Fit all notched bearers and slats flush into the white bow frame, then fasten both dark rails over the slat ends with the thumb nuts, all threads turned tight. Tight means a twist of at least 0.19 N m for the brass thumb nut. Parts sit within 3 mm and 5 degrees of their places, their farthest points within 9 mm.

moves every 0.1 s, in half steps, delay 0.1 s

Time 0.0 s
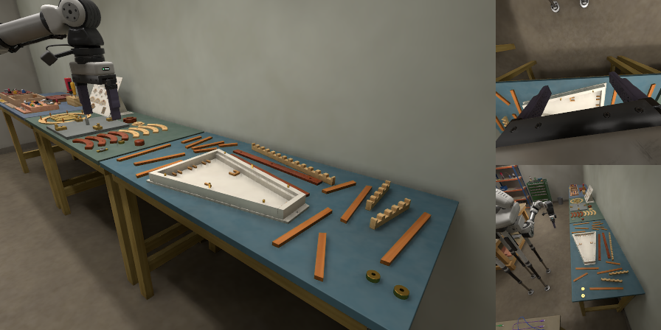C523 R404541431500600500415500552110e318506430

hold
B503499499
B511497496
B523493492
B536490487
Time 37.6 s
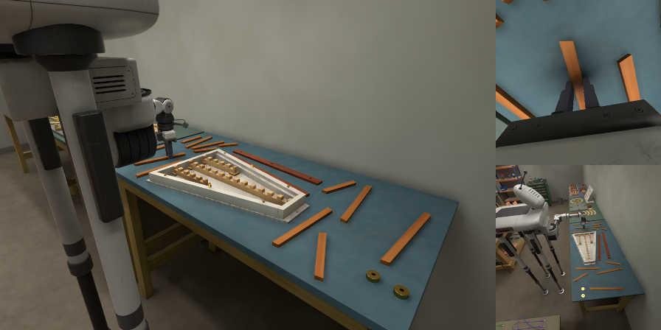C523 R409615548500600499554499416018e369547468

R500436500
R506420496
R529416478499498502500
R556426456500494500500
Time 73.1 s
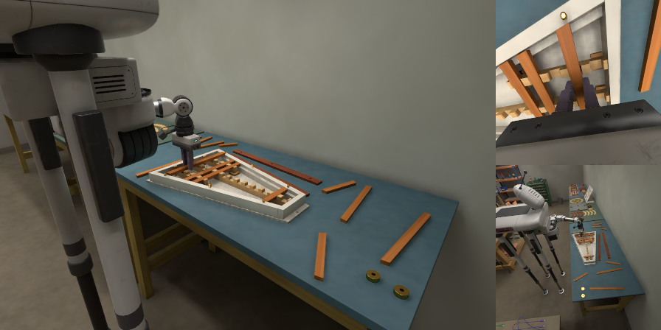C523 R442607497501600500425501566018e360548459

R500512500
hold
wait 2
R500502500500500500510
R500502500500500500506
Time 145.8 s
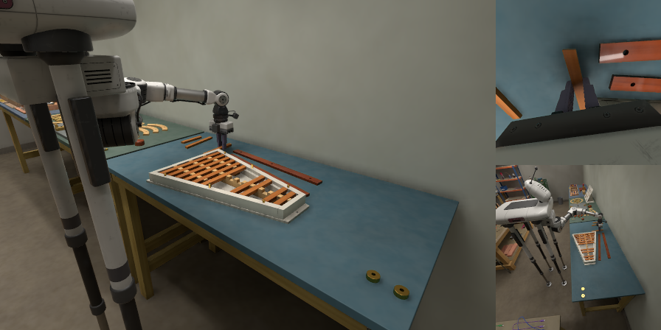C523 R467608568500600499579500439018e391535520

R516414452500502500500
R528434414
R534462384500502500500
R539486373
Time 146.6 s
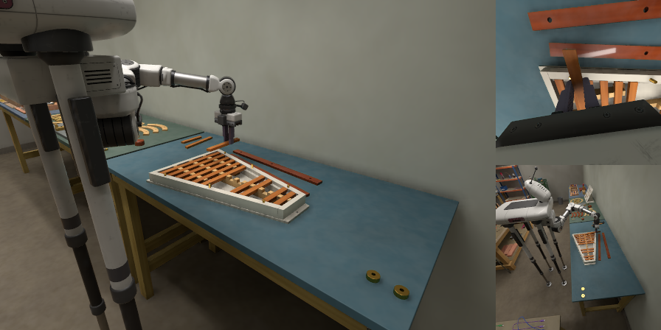C523 R480594526500600500577500437018e391521517

R542502370500502500500
R542500370498504499500e554492506
R540500371e563494505
R540502371498502499500e570492504
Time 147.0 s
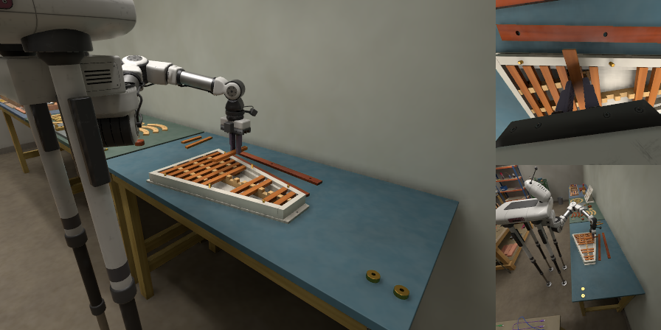C523 R488594499500600500576500435018e402519518

R538508381500502500500
R534516395e576516506
R524530423e560542512
R515540450e545546511
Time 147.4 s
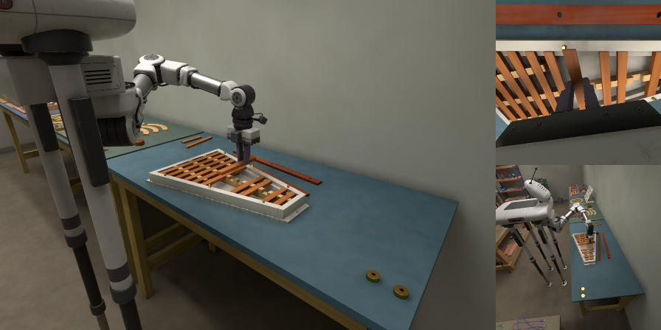C523 R495597478499600500576501435018e417521519

R508536475
R504526491500502500500
R500514500
R499506502
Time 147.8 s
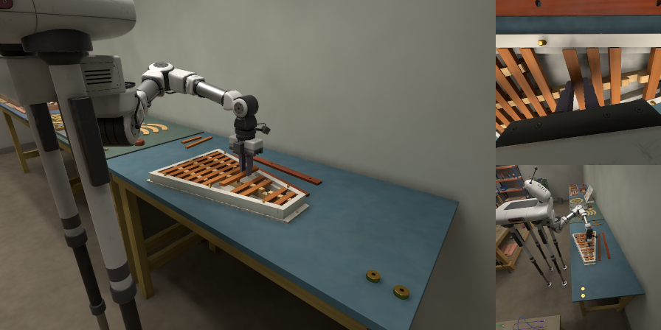C523 R496603475499600500575501434018e421525520

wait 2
R500502500498500499500
R500506500
R498510499
R498514499
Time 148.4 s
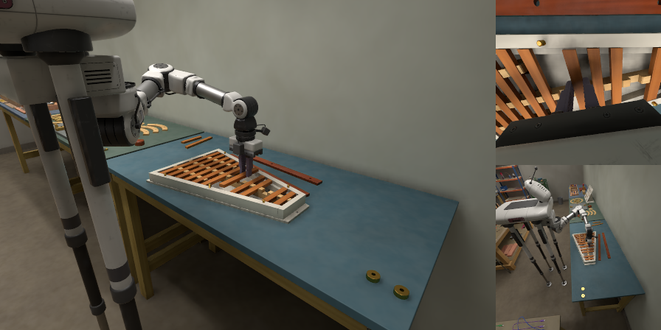C523 R496604475500600499575500434018e420526520

R500516500
R500516500
R500514500
R500510500
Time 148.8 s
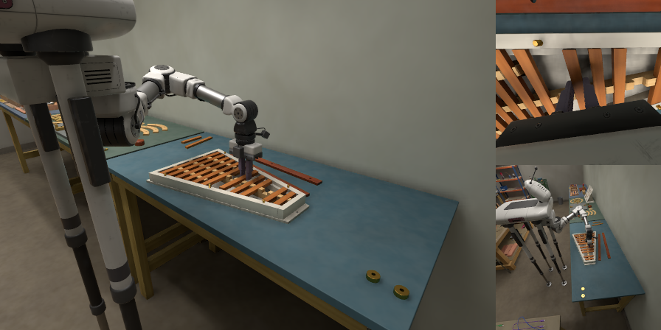C523 R496607475500600499575500434018e421528520

R500506500
hold
hold
R500500500500500500510
R500500500499500502506
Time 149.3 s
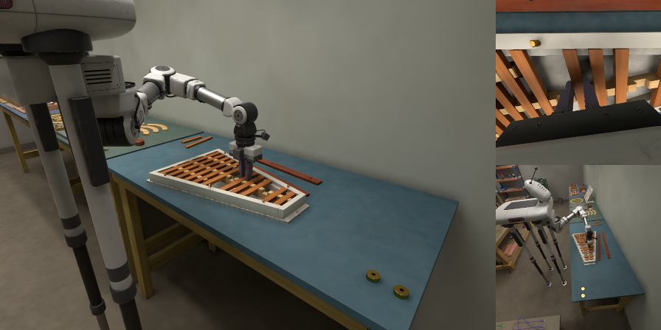C523 R496608475500600499575500434018e421528520

hold
hold
hold
hold
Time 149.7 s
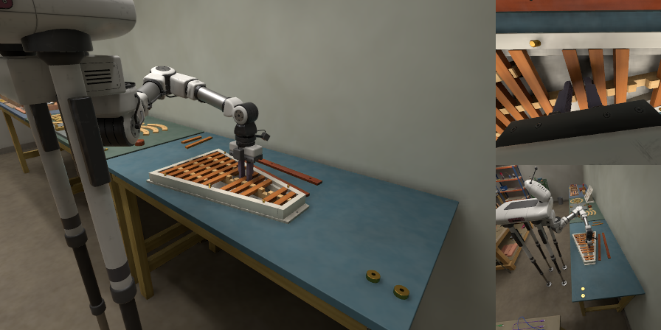C523 R496608475499600499575500434024e421528520

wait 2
R499476502
R497452507500500500513
R487436531501498498500
R471440562
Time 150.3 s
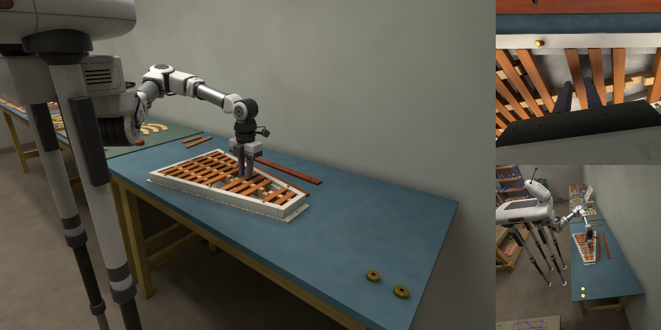C523 R495602476499600499575500434024e417524520

R459460591500498500500
R451482610499498502500
R450494618499496502500
R449498620500496500500
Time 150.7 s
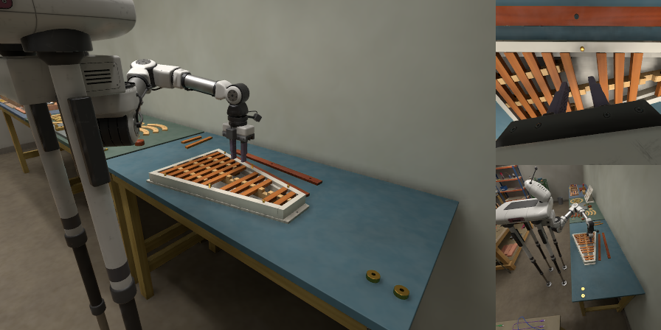C523 R487595495499600499576500435037e399523519

R447500619502496501500
R447500619502496501500e437518490
R449500620502494501500
R449500620
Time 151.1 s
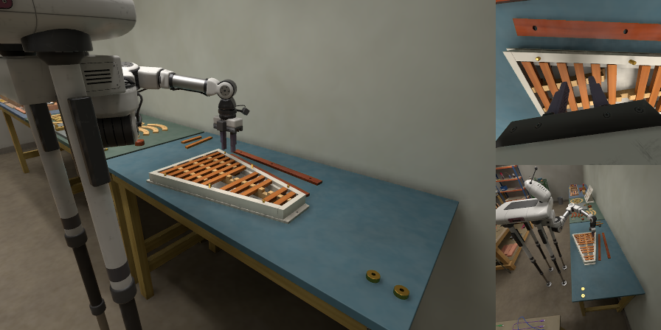C523 R476595519499600499578500438037e386526517

R447500619500496500500
R447500619500496500500
R447500619502494501500
R450500618502494501500
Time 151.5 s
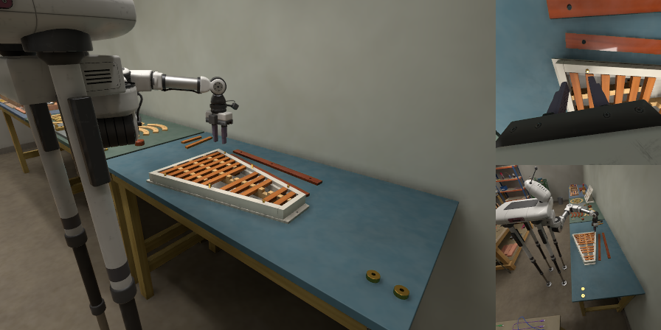C523 R465595544500600498580499440037e380529516

R450498618
R450500618503496499500
R450500618503496499500
R450500618502496501500
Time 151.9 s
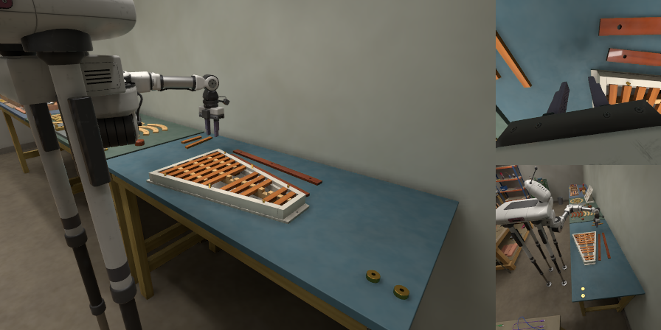C523 R454595568500600499582500443037e382531517

R449498620500496500500
R452500619502496501500
R454506613502496501500
R458514604
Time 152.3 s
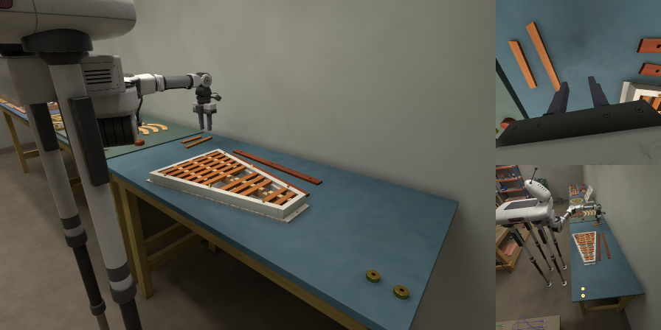C523 R444595592500600499584500445037e393536520

R468532580502498501500
R480546552
R493548527
R500540511
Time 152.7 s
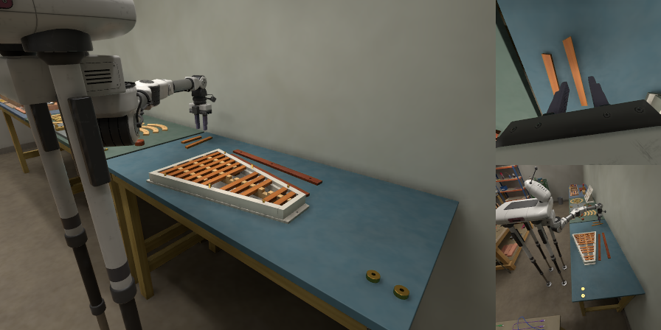C523 R437602607500600499585500447037e407542523

R501522503
hold
hold
hold
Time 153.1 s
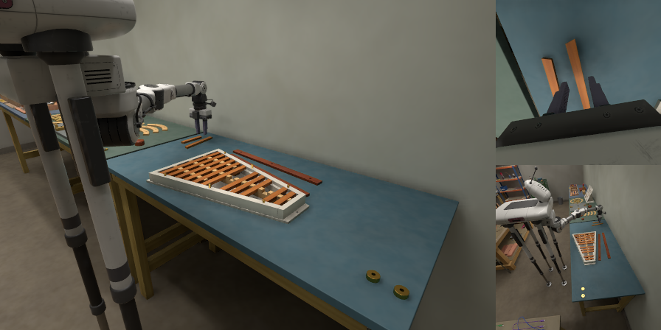C523 R437606607499600499584500446037e407544523

R502514501501498498500
R504530502
R502542501
R502542501
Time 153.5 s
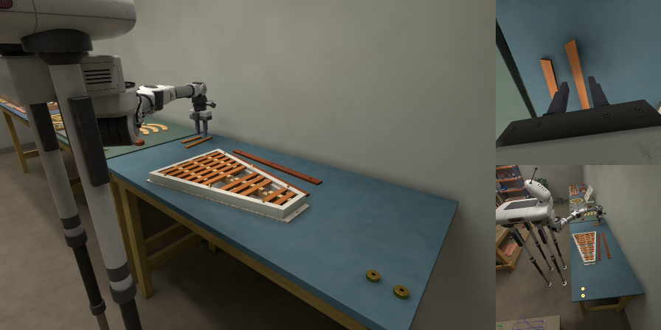C523 R437610608500600500585500447037e407546523

R500536500
R500524500
R500514500
hold
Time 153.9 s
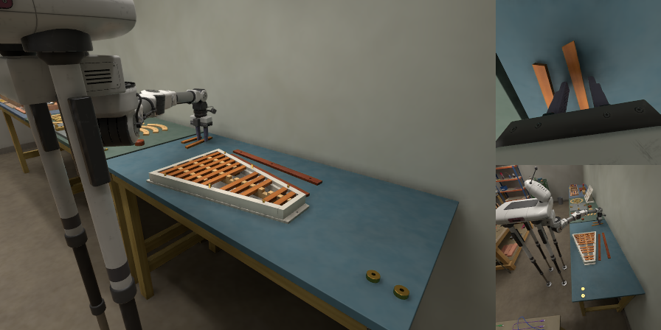C523 R437616608500600500585500447037e407549523

hold
R500498500500500500463
hold
hold
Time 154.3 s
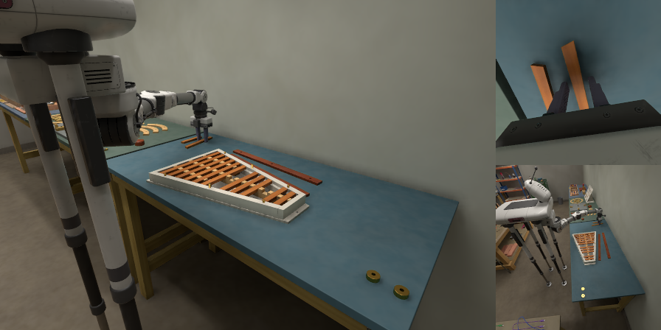C523 R437617608500600500585500447037e407549523

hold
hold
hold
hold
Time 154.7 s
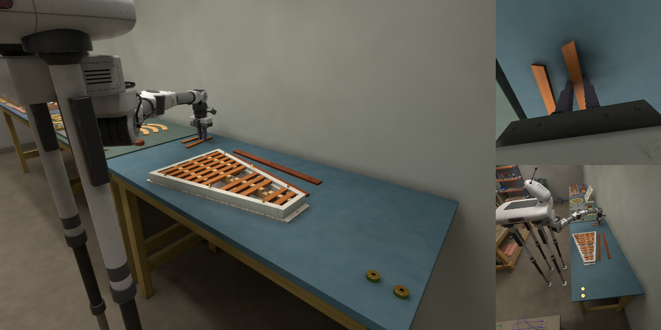C523 R437616608500600500585500447019e407549523

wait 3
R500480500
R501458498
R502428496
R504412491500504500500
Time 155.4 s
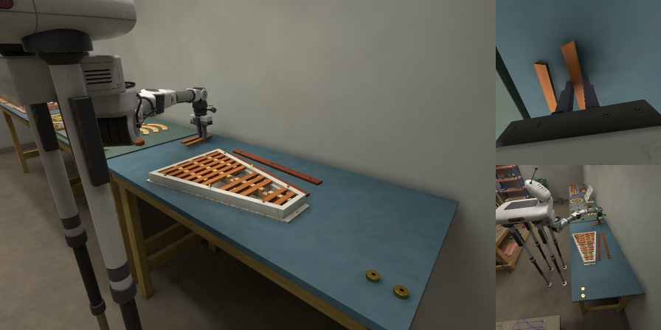C523 R438611607500600500585500447018e406545523

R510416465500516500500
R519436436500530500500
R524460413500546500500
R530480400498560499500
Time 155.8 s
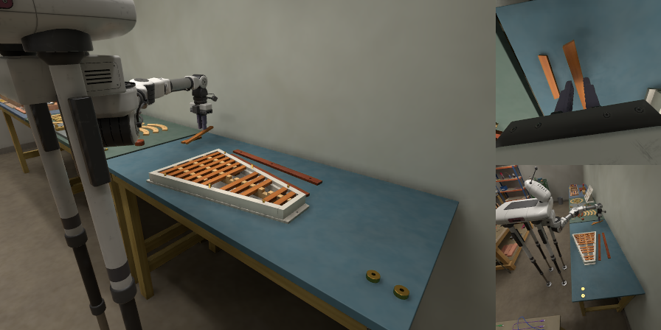C523 R440596599500600501576501436014e392535520

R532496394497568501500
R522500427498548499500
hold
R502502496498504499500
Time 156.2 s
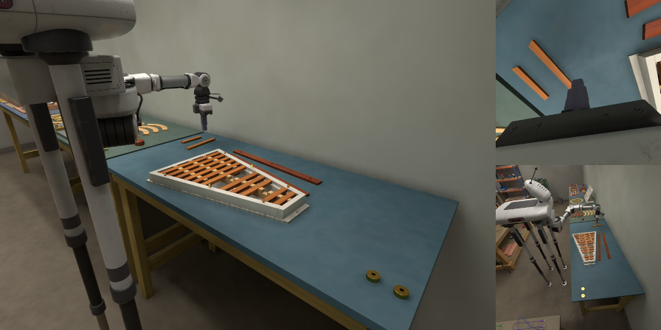C523 R445594582500600501548500412000e382533517

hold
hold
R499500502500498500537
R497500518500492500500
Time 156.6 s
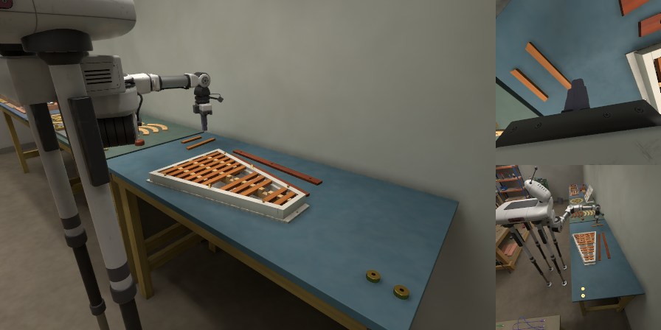C523 R445594582500600500547500412000e382533517

R493500536500484500500
R490502548500468500500
R489506556500454500500
R489512561500448500500
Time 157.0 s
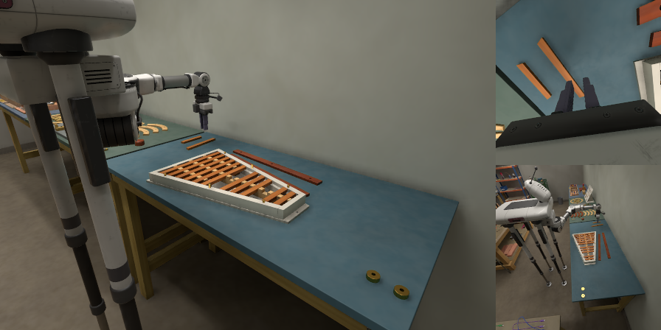C523 R443594591500600500565500424033e389534519

R489520561500450500500
R490536548500466500500
R493548532
R498548514
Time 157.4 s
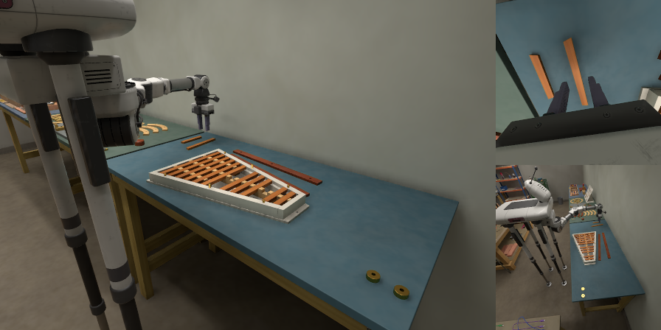C523 R442601601500600499581499442037e398540522

R499536506
R500520500
hold
R500500500
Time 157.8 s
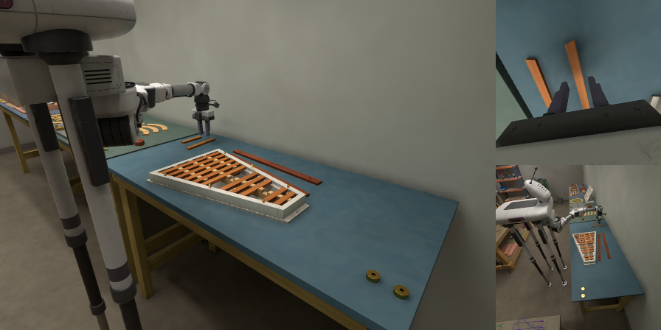C523 R442606601500600499581500441037e399542522

hold
R500502500
R500514500
R499528502499498502500
R499538502
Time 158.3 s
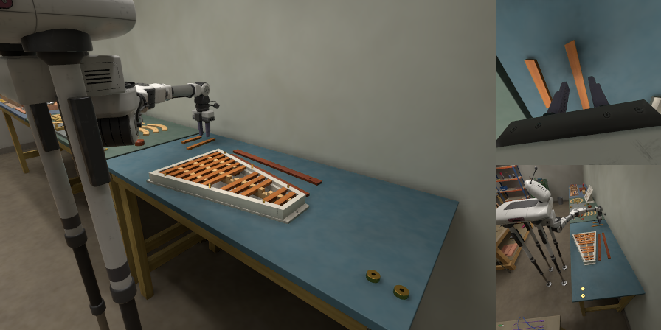C523 R441609601500600499581500442037e399543522

R500540500500500500500
R500534500
R500526500
R500514500
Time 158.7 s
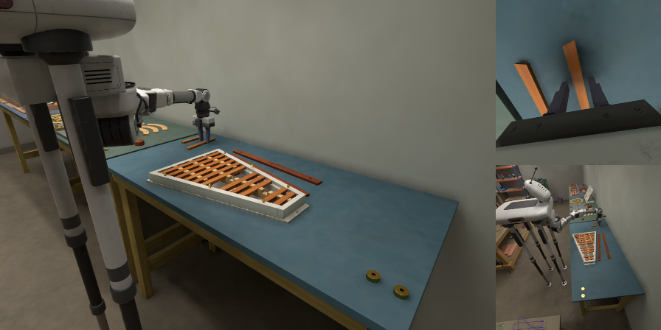C523 R441616601500600499581500442037e400547522

hold
hold
R500500500500500500463
hold
hold
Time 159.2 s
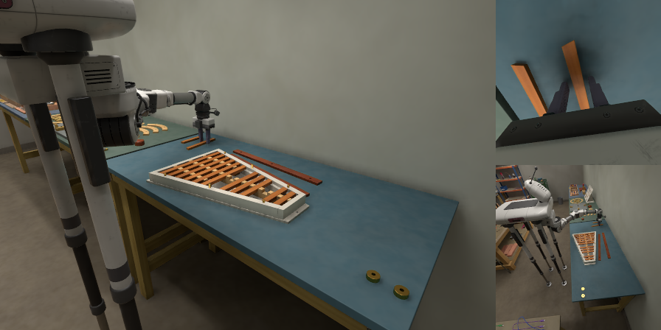C523 R441617601500600499581500442037e400547522

hold
hold
hold
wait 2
R500480500
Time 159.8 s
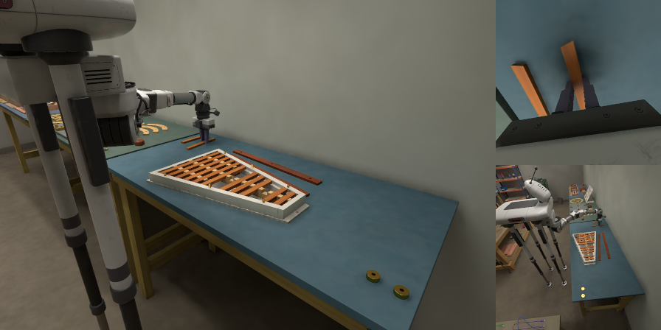C523 R441617601500600499581500442018e400547522

R500458500
R501428498
R504414491500502500500
R512414462500518500500
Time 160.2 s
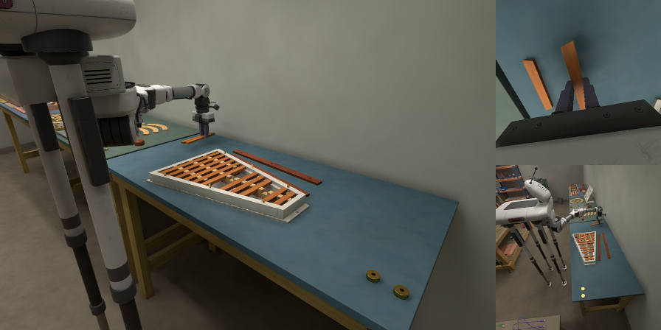C523 R442604601500600500581500441018e398541522

R521432426500536500500
R526460404499554502500
R529482397499564502500
R529498395497570501500
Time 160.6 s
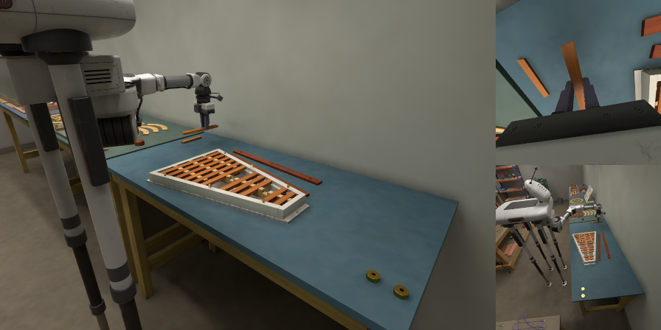C523 R447594584499600501557501418018e385533518

R531500398498572499500
R530502400498574499500
R529502401498574499500
R528502403497574501500
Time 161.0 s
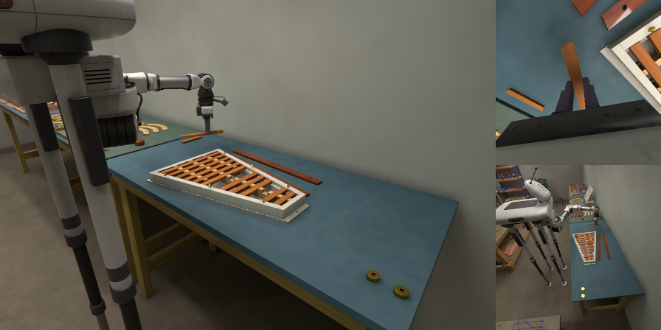C523 R452594563499600501509501400018e377531515

R529502406497576501500
R528502408497576501500
R528502408498576499500
R526502409500574500500
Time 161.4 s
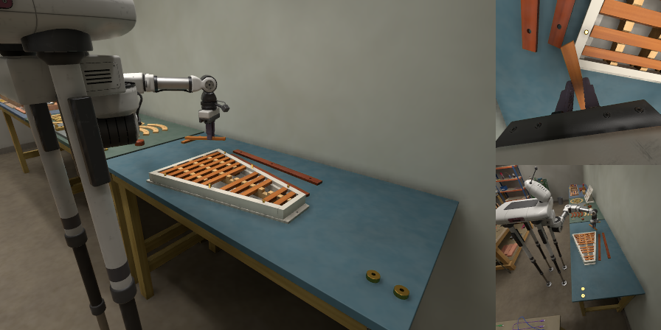C523 R458594544499600500457500410018e374531513

R526502409500574500500
R528500410498574499500
R528500410497576501500
R526502409499574502500
